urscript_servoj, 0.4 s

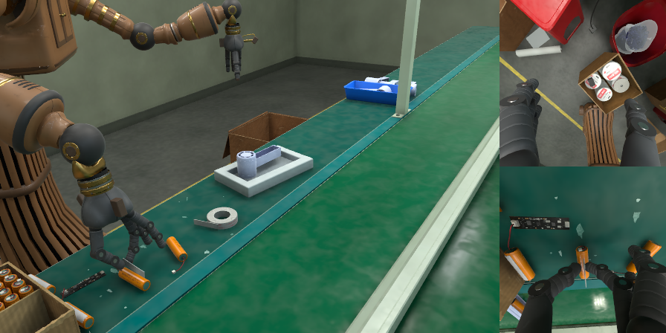R joints -24 76 71 80 -52 -63, 373 -755 799, 16 -14 -98, 71 71 1, 4, tips 0 -11 144, 23 76 146, 0 10 146, -23 75 146. L joints 50 0 58 0 -108 90, 699 237 910, 0 0 -100, 0 -100 0, 126, tips 0 76 145, 23 -74 147, 0 -74 147, -23 -74 147. Torso joints 762. Camera 548 -1466 1307, 10 90 -43, 99 -13 -5
servoj([-0.4138, 1.3292, 1.2362, 1.3904, -0.9059, -1.0963]) # right
rq_move(247) # right
set_thumb([0.000, -0.011, 0.144]) # right
set_index([0.023, 0.076, 0.146]) # right
set_middle([0.000, 0.010, 0.146]) # right
set_ring([-0.023, 0.075, 0.146]) # right
servoj([0.8710, 0.0001, 1.0133, -0.0002, -1.8847, 1.5707]) # left
rq_move(0) # left
set_thumb([0.000, 0.076, 0.145]) # left
set_index([0.023, -0.074, 0.147]) # left
set_middle([0.000, -0.074, 0.147]) # left
set_ring([-0.023, -0.074, 0.147]) # left
set_torso([0.762])

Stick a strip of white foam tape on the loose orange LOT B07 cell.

servoj([-0.4133, 1.3287, 1.2366, 1.3894, -0.9067, -1.0956]) # right
rq_move(164) # right
set_thumb([0.000, -0.027, 0.145]) # right
set_index([0.023, 0.101, 0.131]) # right
set_middle([0.000, 0.036, 0.145]) # right
set_ring([-0.023, 0.099, 0.132]) # right
